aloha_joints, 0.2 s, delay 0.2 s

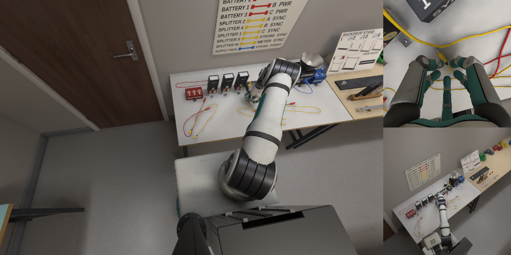R joints 34 76 61 3 42 142, 615 -364 806, 4 2 -100, -100 -4 -4, 30, tips 0 -23 147, 22 -7 146, 13 18 146, -13 19 146, -22 -7 146. Torso joints 816. Base. Camera 5 174 1741, 44 -7 -90, -17 -99 0
[0.594, 1.333, 1.059, 0.051, 0.727, 2.473, 0.19, 0.000, -0.023, 0.147, 0.022, -0.007, 0.146, 0.013, 0.018, 0.146, -0.013, 0.019, 0.146, -0.022, -0.007, 0.146, 0.816, 0.000, 0.000, 0.000]

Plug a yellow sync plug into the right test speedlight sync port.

[0.580, 1.357, 1.014, 0.052, 0.720, 2.538, 0.19, 0.000, -0.023, 0.147, 0.022, -0.007, 0.146, 0.013, 0.018, 0.146, -0.013, 0.019, 0.146, -0.022, -0.007, 0.146, 0.816, 0.000, 0.000, 0.000]
